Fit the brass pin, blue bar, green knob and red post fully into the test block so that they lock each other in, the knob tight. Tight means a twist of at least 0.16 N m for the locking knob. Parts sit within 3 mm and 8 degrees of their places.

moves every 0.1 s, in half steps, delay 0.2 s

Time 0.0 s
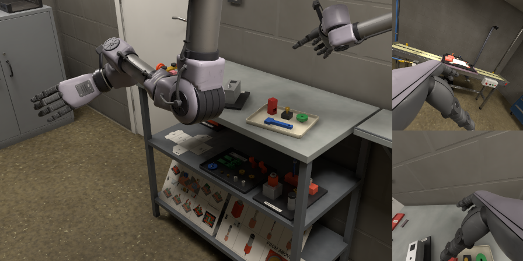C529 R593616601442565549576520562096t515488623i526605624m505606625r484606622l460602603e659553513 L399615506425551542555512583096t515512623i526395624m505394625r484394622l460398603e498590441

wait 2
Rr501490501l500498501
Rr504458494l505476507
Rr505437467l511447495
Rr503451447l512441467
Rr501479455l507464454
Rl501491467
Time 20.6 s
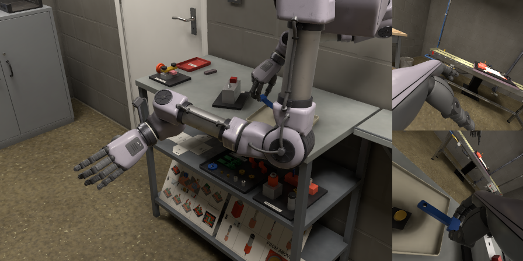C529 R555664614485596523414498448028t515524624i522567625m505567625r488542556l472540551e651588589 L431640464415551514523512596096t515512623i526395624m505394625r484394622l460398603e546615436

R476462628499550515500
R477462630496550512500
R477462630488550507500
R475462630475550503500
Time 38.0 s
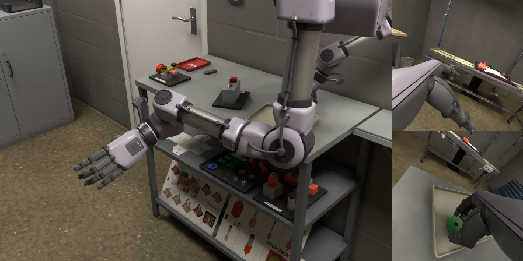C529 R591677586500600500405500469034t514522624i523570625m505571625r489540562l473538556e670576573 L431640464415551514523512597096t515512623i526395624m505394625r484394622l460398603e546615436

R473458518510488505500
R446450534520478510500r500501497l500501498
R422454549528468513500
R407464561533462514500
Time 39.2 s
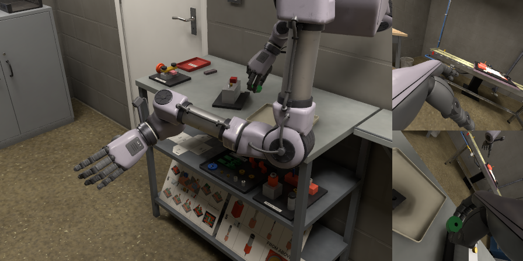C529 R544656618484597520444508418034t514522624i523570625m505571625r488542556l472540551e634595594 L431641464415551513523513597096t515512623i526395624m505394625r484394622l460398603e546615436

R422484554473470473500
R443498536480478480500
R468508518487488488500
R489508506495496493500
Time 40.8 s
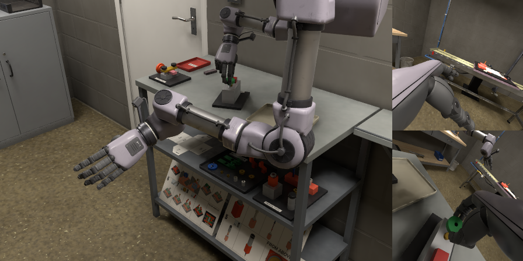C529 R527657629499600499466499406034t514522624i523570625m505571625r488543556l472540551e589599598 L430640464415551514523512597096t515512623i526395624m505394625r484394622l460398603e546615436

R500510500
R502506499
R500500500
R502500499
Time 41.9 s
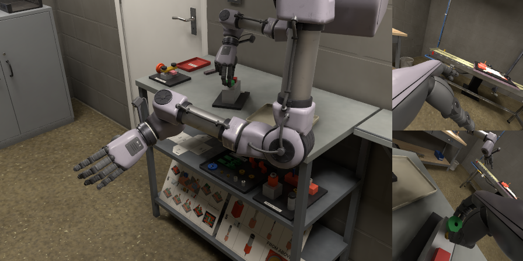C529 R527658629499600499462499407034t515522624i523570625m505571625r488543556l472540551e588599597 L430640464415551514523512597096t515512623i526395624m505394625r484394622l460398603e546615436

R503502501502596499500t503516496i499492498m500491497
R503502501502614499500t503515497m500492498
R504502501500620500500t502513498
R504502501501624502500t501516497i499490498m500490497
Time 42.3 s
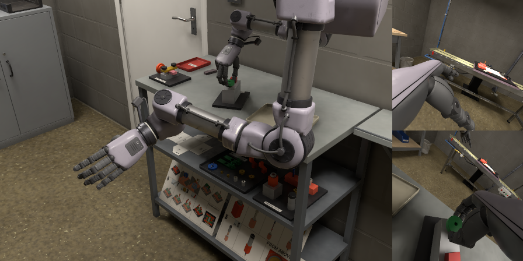C529 R527658629501600500418501443034t516522624i523572625m505571625r488543556l472540551e607602595 L430640464415551514523512596096t515512623i526395624m505394625r484394622l460398603e546615436

R504502501503624501500t501519496i499489498m500489497
R502502499503622501500t501519495
R502502499503624501500t501518496
R503502501503622501500t501517496
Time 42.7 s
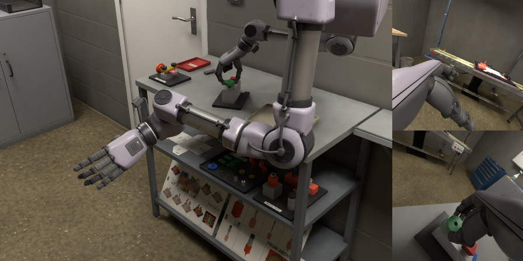C529 R527658629501600499404501527034t516522624i523572625m505571625r488543556l472540551e618608580 L430640464415551514523512596096t515512623i526395624m505394625r484394622l460398603e546615436

R503502501504622499500
R503502501503624497500t501516496i499490498m500491497
R503502501503622497500t500516496i499491498
R503502501501624497500m500492498
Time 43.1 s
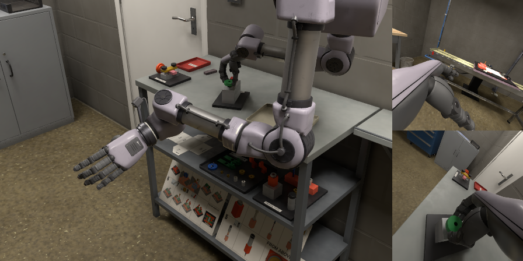C529 R527658630500600499458501591035t516521624i523571625m505570625r488543556l472540551e604615560 L430640464415551514523512597096t515512623i526395624m505394625r484394622l460398603e546615436

R503502501501624497500
R503502501501624497500t500519496m500492498
R502502499501624497500
R502500499501616496500
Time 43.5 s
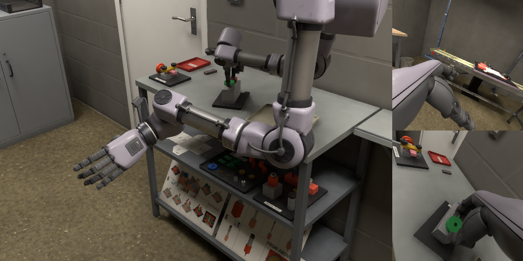C529 R527658630499600499543501590035t515520624i523570625m505570625r488543556l472540551e583613558 L430640464415551514523512597096t515512623i526395624m505394625r484394622l460398603e546615436

R504500499501574496500
hold
Rt504518496
hold
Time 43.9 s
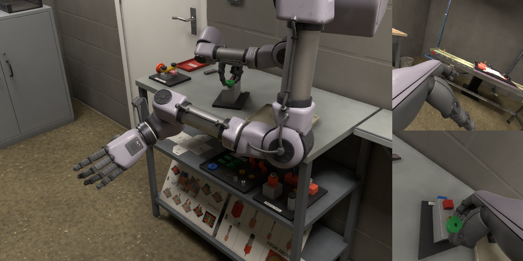C529 R527658630500600500584500555035t513520624i523570625m505570625r488543556l472540551e570609565 L430640464415551514523512597096t515512623i526395624m505394625r484394622l460398603e546615436

R502500499500500500500
Rt502517497i500494499m500493498
hold
hold
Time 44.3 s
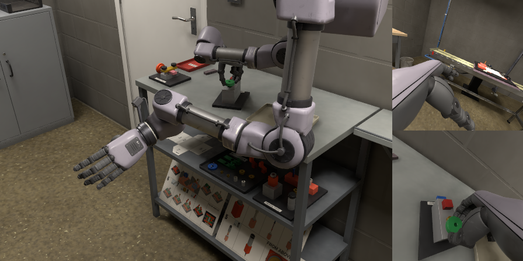C529 R527658630500600500584500555035t515520624i523570625m505570625r488543556l472540551e570609565 L430640464415551514523512597096t515512623i526395624m505394625r484394622l460398603e546615436

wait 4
Rt501517497
R500500500500496500500t500508499i500497499m500497499
R500502500499492498500t500499500i500501500m500500501
R500502500499482498500m500501500
R500502500500468500500i500501500
R502502499498440501500t500499500i500501500m500501499
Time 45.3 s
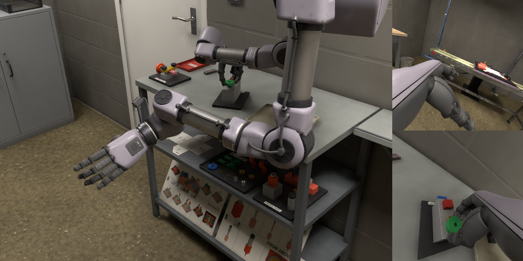C529 R527658630501600500578499562038t515518625i523571625m505571626r488543556l472540551e571609564 L430640464415551514523512597096t515512623i526395624m505394625r484394622l460398603e546615436

R502502499498414501500i500502500m500502500
R502500499501394502500t500495500i501505500m500506500r500499501l500500501
R500500500501380502500t500496500i501506500m500507500r500498505l500499504
R500500500501374502500t500498500m500505500r500497506l501497505
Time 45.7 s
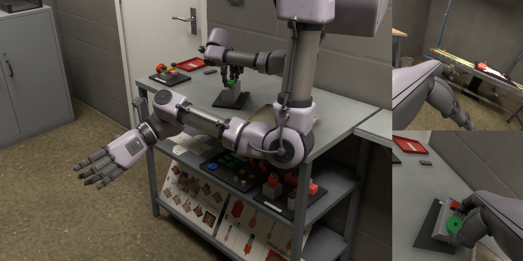C529 R527659630501600499537501593042t515516625i523574625m505574625r488543556l472541551e584614558 L430640464415551514523512597096t515512623i526395624m505394625r484394622l460398603e546615436

R501498502501376502500t500501500i500502500m500502500r500498507l501498506
R501498502499376503500r500499505
R500498500499374503500l500500503
R498496501499374503500r500500502
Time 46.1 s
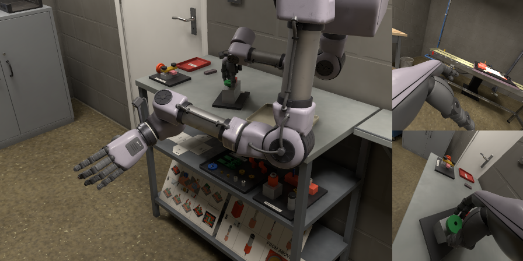C529 R528659630502600500451501587048t515515625i523578625m505578625r489540564l473538558e605615561 L431640464415551514523512596096t515512623i526395624m505394625r484394622l460398603e546615436

R498496501499376503500
R500498500497376503500
R500498500496374501500
R501496502496376501500
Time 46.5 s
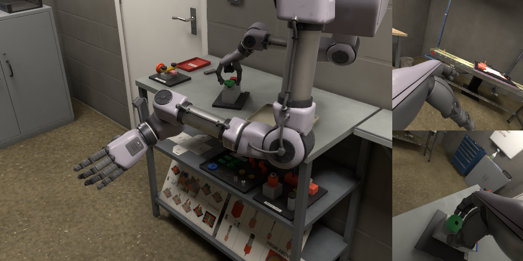C529 R528659629502600501400502505048t515515625i523578625m505578625r489540566l473538559e618608581 L431640464415551514523512596096t515512623i526395624m505394625r484394622l460398603e546615436

R498496501494376502500
R499496503494374502500
R496494501496382501500
R497494499496422501500
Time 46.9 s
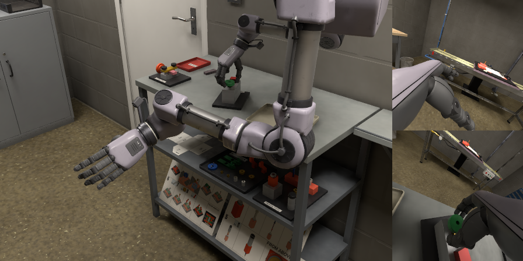C529 R528659630501600501424501435048t515515625i523578625m505578625r489540566l473538559e605602596 L431640464415551514523512597096t515512623i526395624m505394625r484394622l460398603e546615436

R499496496497468499500
R504500499
hold
hold
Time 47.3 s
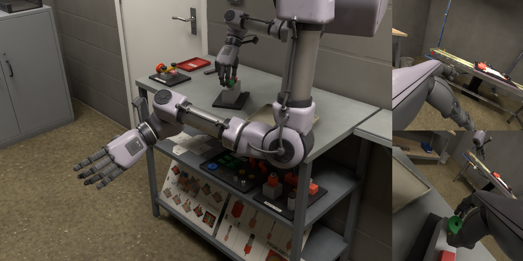C529 R528659629500600500451500413048t515515625i523578625m505578625r489540566l473538559e594600597 L431641464415551514523512597096t515512623i526395624m505394625r484394622l460398603e546615436

hold
R498500501498506501500t500504500i500497500m500496500
R496500499498518501500t500505500i500495500m500495500
R498500501500544500500t500505500m500495500
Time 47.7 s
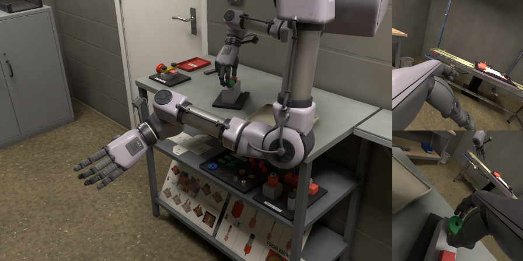C529 R527659629500600500450500414047t515516625i523578625m505578625r489540566l473538559e593600597 L431640464415551514523512597096t515512623i526395624m505394625r484394622l460398603e546615436

R500502500502570499500t500505500i500495500m500495500
R502502499502596499500t500501500i500499500m500499500
R500500500500612500500t501515497i499493499m500494498r500500499l500500499
R499500498501620502500t503530491i499486497m500487495r500500497l500500497
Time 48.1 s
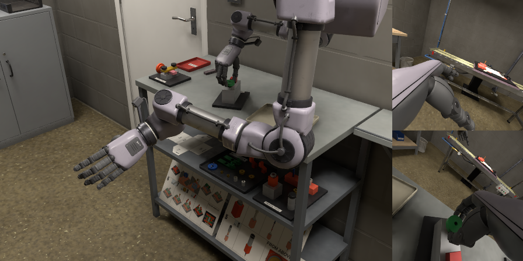C529 R527659630501600500417501444038t515520625i523573625m505572626r489540566l473538559e606602595 L431641464415551514523512596096t515512623i526395624m505394625r484394622l460398603e546615436

R499500498501620502500t504536487i499482495m500483493
R497500497503622501500t504531490i499484496m500485495r500500497l500500498
R497500499503620501500t505529491i499483496r500500497l500500498
R497500499503622501500t505526492i499486497m500487496l500500498
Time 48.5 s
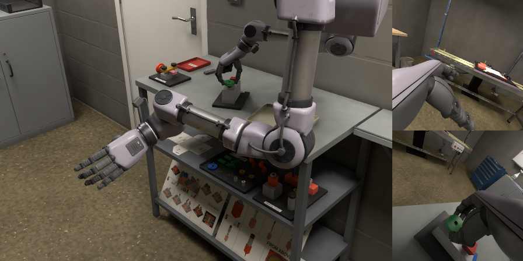C529 R527659630501600499406502535034t514523624i523572625m505571625r489540562l473538556e617608580 L431641464415551514523512596096t515512623i526395624m505394625r484394622l460398603e546615436

R497500499503624501500t504522494i499489498m500490497r500500497l500500498
R496500499504622499500t503517496i499491498m500493498l500501498
R496500499503620497500t503514497i499493499m500494499r500501497l500501498
R496500501503620497500t502512497i499494499m500495499l500501498
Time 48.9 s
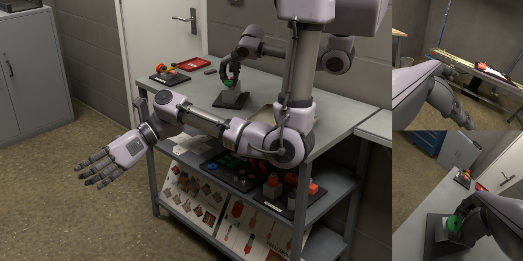C529 R527659630500600498457501590034t515522624i523572625m505570625r489540559l473538554e604615561 L431641464415551514523512597096t515512623i526395624m505394625r484394622l460398603e546615436

R496500501504622499500t503512498m500496499r500501498l500501498
R496500501504620499500i500495499r500501499
R496498501501620497500t503518496i499493498m500494498r500501499l500501499
R496498501499622498500t504519496r500501499
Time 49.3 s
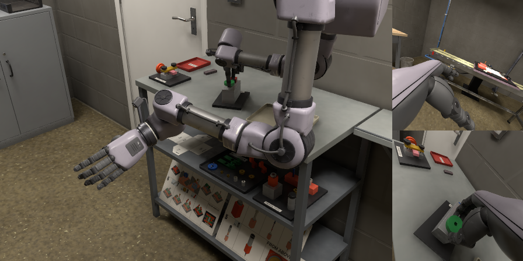C529 R527659630499600499539501592035t514520624i523571625m505570625r488541557l472540551e584614558 L431641464415551514523512597096t515512623i526395624m505394625r484394622l460398603e546615436

R496498501501614497500t504520496i499492499m500493498r500501499
R499498503501574496500t505522495i499491498m500491497
Ri499490498
Rt505520495
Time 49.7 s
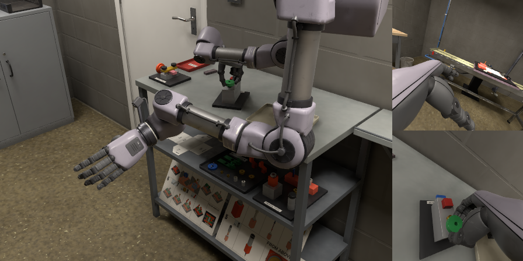C529 R527659629500600500590500543034t514522624i523572625m505571625r488543556l472540551e567607567 L430640464415551514523512597096t515512623i526395624m505394625r484394622l460398603e546615436

R499498504t504519496i499491498m500492498
R501500502500500500500t504518496
hold
hold
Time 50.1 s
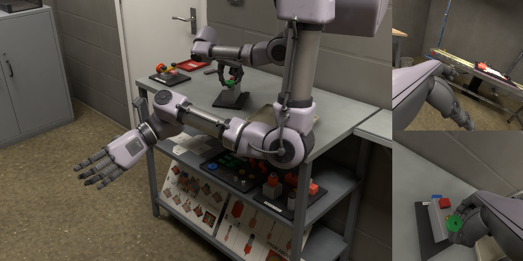C529 R527659629500600499591500541034t515522624i523572625m505570625r488543556l472540551e567606568 L431640464415551514523512597096t515512623i526395624m505394625r484394622l460398603e546615436

hold
R499498504500498500500t502516497i499492499m500494498
R499498504500492500500t501507499i500497499m500497499
R499498504502482499500t500499500i500500499m500501500
R499498504502468499500i500501500
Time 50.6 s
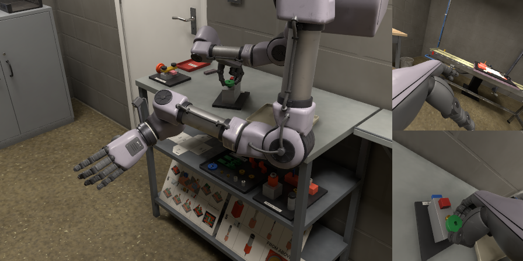C529 R527659629500600499591500542035t515521624i523572626m505570625r488543556l472540551e567607567 L431640464415551514523512596096t515512623i526395624m505394625r484394622l460398603e546615436

R499500503500440500500m500501500
R500500500498414501500t501500500i500501501m500501500
R501502497500398500500t500498500i500502500m500502500
R500500500501388502500t500495500i501506500m500507500r500499502l500499502
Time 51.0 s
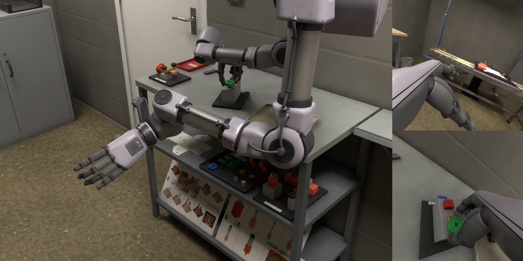C529 R527659630500600499573500568038t515519625i523573625m505572625r488543556l472540551e575611562 L430640464415551514523512597096t515512623i526395624m505394625r484394622l460398603e546615436

R502500499501386502500t499495500i500505500m500506500r500499505l500499504
R502500499501384502500t500498500r500499505l500499504
R500500500501384502500r500499505l500499505
R500500500501384502500t500501500r500499505l500499504
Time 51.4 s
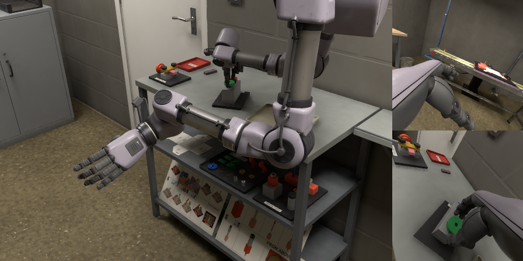C529 R527659630501600499504501600049t515515625i523578626m505579626r488542559l473539554e594615557 L431640464415551514523512596096t515512623i526395624m505394625r484394622l460398603e546615436

R501498502499384503500r500499505l500499504
R500498500499382503500
R500498500499386503500
R500500500496386501500
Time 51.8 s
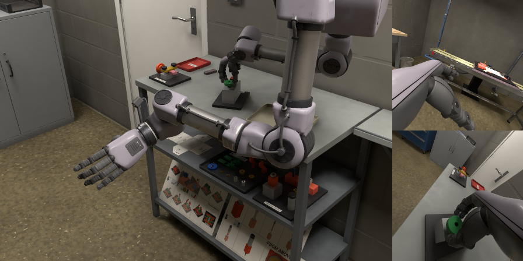C529 R527659630501600500429501571048t515515625i523579626m505579626r489540565l473538559e612613568 L431640464415551514523512596096t515512623i526395624m505394625r484394622l460398603e546615436

R500498500496386501500
R501496502496386501500
R500498500496386501500
R500498500496386501500
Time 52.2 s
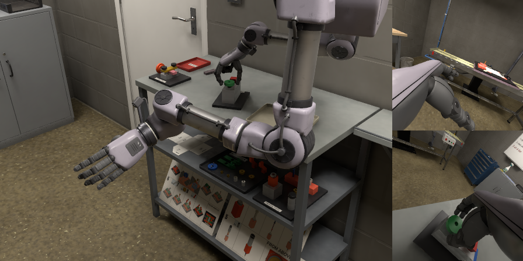C529 R527659630501600501400501497048t515515625i523579626m505579626r489540566l473538559e616605588 L431640464415551514523512597096t515512623i526395624m505394625r484394622l460398603e546615436

R498496501496384501500
R497496499496390501500
R497496497496428499500
R499498496497472499500
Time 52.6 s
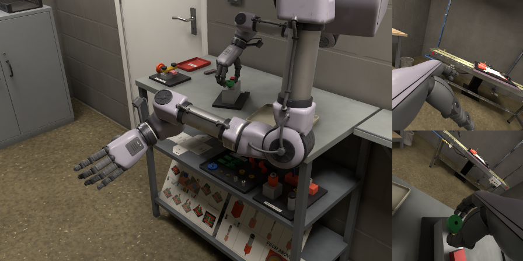C529 R527659630500600501434501425048t515515625i523579626m505579626r489540566l473538559e597601597 L431641464415551514523512597096t515512623i526395624m505394625r484394622l460398603e546615436

hold
hold
R500500500499508498500t500502500i500498500m500498500
R500500500499518498500t500505500i499494500m500495500
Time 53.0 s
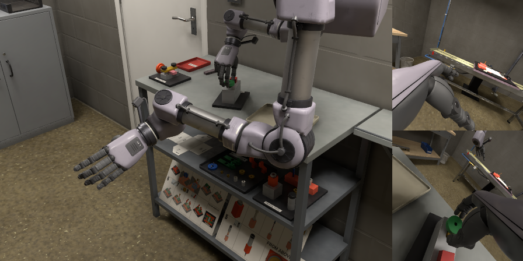C529 R527659629500600500451500413048t515515625i523579626m505579626r489540566l473538559e593600597 L431641464415551514523512597096t515512623i526395624m505394625r484394622l460398603e546615436

R502500499500542500500t500505500m500495500
R500500500500570500500t500505500i499494500m500495500
R502502499500596500500t500501500i500498500m500499500
R502502499502612499500t501515497i499492498m500493498r500500498l500500499
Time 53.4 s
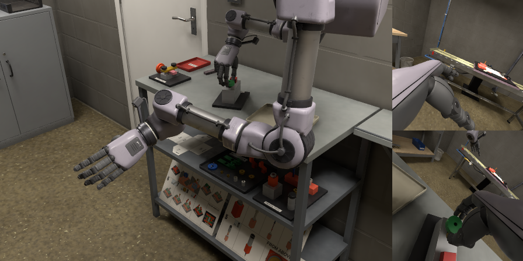C529 R527658630501600500434500425039t515519625i523573626m505574625r489540566l473538559e602602596 L430640464415551514523512596096t515512623i526395624m505394625r484394622l460398603e546615436

R500502500503620501500t503530491i499484496m500487495r500500497l500500497
R499500498501620502500t504534488i499481495m500485494r500500497
R499500498501618502500t504529490i499483495m500488495r500500497l500500498
R497500499503618501500t504528492i499482496m500487496r500500497l500500498
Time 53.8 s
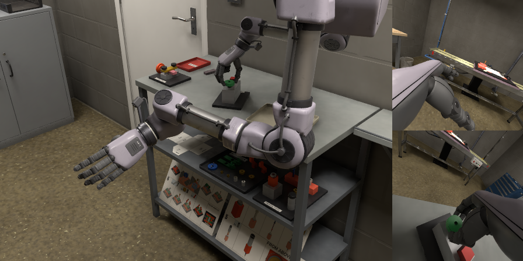C529 R527659630502600499400502505033t514523624i523572625m505571625r489540563l473538557e617606585 L431641464415551514523512596096t515512623i526395624m505394625r484394622l460398603e546615436

R497498499504622501500t504524493i499485497m500488497r500500497l500500498
R498498501504622499500t503521494i499487497m500490497r500500497l500500498
R498500501504622499500t503517496i499490498m500493498r500501497l500501498
R498500501504622499500t502512498i499492499m500495499r500501497l500501498
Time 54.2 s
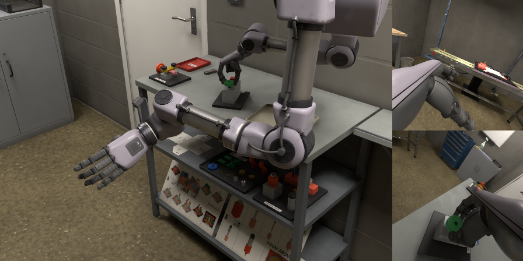C529 R527659629500600498430501571034t515523624i523572626m505571625r489540560l473538555e609614564 L431640464415551514523512597096t515512623i526395624m505394625r484394622l460398603e546615436

R498500501503624497500t502510498i499493498m500497499l500501498
R498500501501622497500t502510498i499494498m500498499r500501498l500501498
R498500501501618497500t502509499i500495499
R498498501501622497500t502513498i499493499m500496499r500501500l500501499
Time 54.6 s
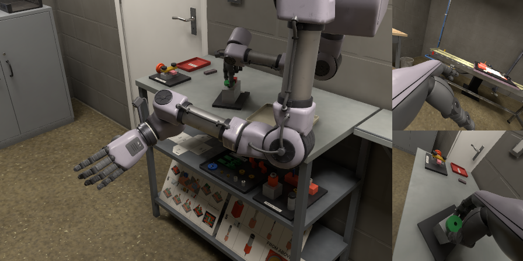C529 R527659630499600499518501598035t514521624i523571625m505570625r488542556l472539552e589615557 L430640464415551514523512597096t515512623i526395624m505394625r484394622l460398603e546615436

R498498501501624497500t503520495i499490498m500493498
R498498501501612496500t504524494i499488497m500491498
R499498503501574496500t504522495m500492498
R501498502501530497500t504520495i499489497
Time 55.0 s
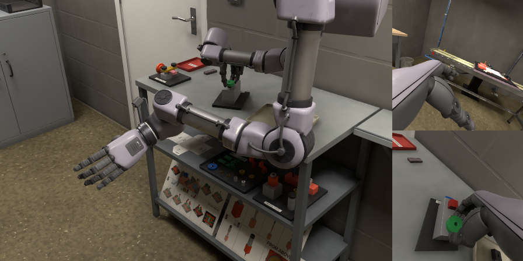C529 R527659629499600500580501560034t514521624i523571625m505570625r488543556l472540551e570608565 L431640464415551514523512597096t515512623i526395624m505394625r484394622l460398603e546615436

R501498502t505519496i499489498
Rt505517496i499490498m500494498
Rt503513498i499493499m500496499
R501498504499496498500t501504499i500497499m500498499
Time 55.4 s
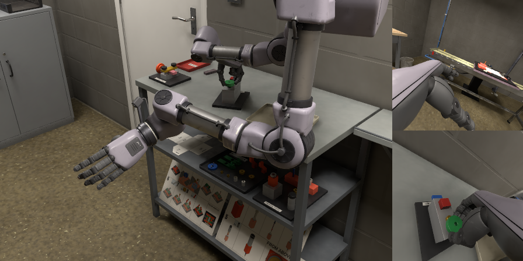C529 R527659629500600500592500540034t515522624i523571626m505570625r488543556l472540551e567606567 L431640464415551514523512597096t515512623i526395624m505394625r484394622l460398603e546615436

R499498504499492498500t499500500i500500499m500501500
R499498503500482500500t499500500i500501500
R501498502500468500500t499500500m500501500
R502502499500440500500t501500500i500501500m500501500
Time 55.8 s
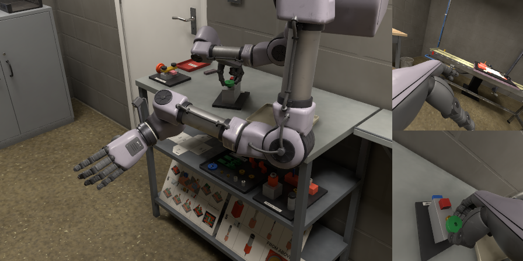C529 R527659630501600500590500544037t514519624i523572625m505571625r488543556l472540551e567607567 L431640464415551514523512597096t515512623i526395624m505394625r484394622l460398603e546615436

R500502500498416501500t501498500i500503500m500503500
R501502497498396501500t501495500i501506500m500507500r500499503l500499502
R501500497500390500500t500495500m500505500r500499505l501498505
R502500499501384502500t500497500r500499505l501498506
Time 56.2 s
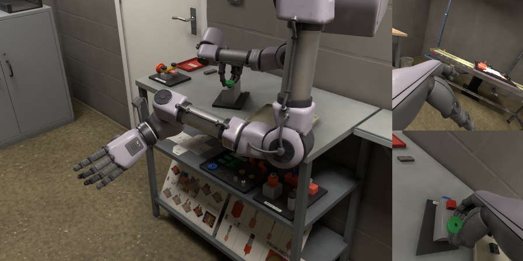C529 R527659630501600499560501580042t515518625i523575625m505574625r488543556l472540551e579612560 L430640464415551514523512597096t515512623i526395624m505394625r484394622l460398603e546615436

R500500500501384502500t501500500r500499505l500499505
R500500500499384503500t500501500r500499505l500500503
R500500500499384503500l500500502
R500500500499386503500
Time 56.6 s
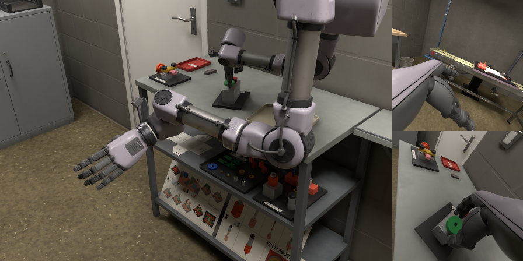C529 R527659630502600499473501596049t515514624i523579625m505578625r489541564l473538558e599616558 L431640464415551514523512596096t515512623i526395624m505394625r484394622l460398603e546615436

R500498500499386503500
R500498500497386503500
R500498500497384503500
R500500500496384501500
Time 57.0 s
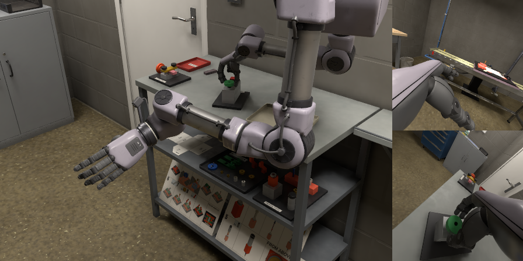C529 R527659630502600500417501556049t515515625i523579625m505578625r489540566l473538559e615611573 L431640464415551514523512596096t515512623i526395624m505394625r484394622l460398603e546615436

R500498500496384501500
R500498500496384501500
R501496502496386501500
R498498501496384501500
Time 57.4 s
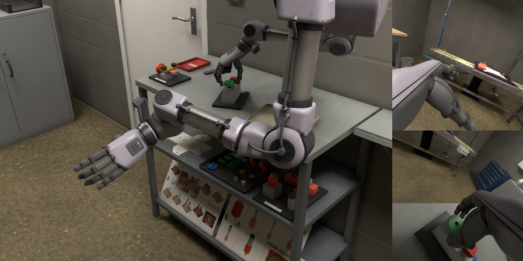C529 R527659630501600501403502477049t515515625i523579625m505578625r489540566l473538559e613604591 L431640464415551514523512597096t515512623i526395624m505394625r484394622l460398603e546615436

R497496499494392502500
R497496497496430499500
hold
hold
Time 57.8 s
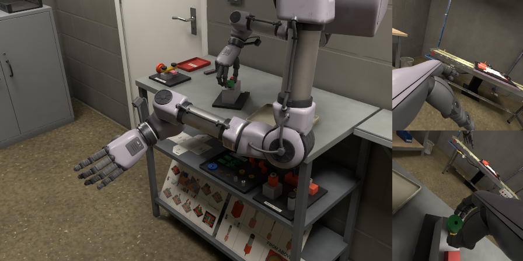C529 R527659630499600500446500416049t515515625i523579625m505578625r489540566l473538559e594600597 L430640464415551514523512597096t515512623i526395624m505394625r484394622l460398603e546615436

hold
R499500498498506501500t500502500i500498500m500498500
R499500498498518501500t500505500i500495500m500495500
R502502499500544500500t500505500m500495500
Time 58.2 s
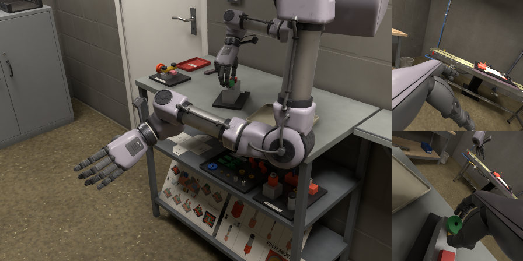C529 R527659630500600500450500413048t515515625i523579625m505578625r489540566l473538559e593600597 L431640464415551514523512597096t515512623i526395624m505394625r484394622l460398603e546615436

R502502499501570497500t500505500i499495500m500495500
R502502499502594499500t500505500i500495500m500496500
R500500500500612500500t500501500i500499500m500499500
R500500500501620502500t502515496i499492498m500493497r500500499l500500499
